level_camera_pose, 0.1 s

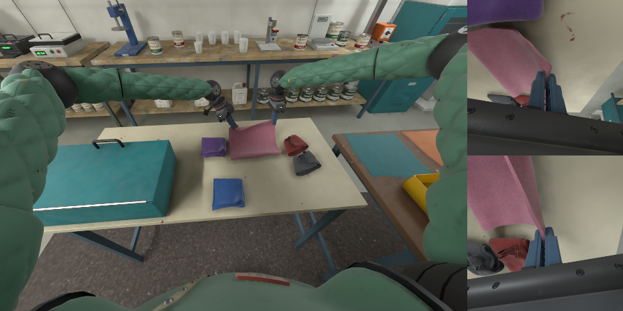R 215 533 715, 2 99 -14, -15 14 98, 3. L 1 533 685, 48 88 -6, 20 -4 98, 4. Base. Head -5 48. Camera 626, 0 75 66, 100 0 0
R554633429502599486485514598003 L500633421548588494520496598004 B500500500 E500500

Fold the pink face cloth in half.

R553634432503599483486517598000 L500634424548587492520499598000
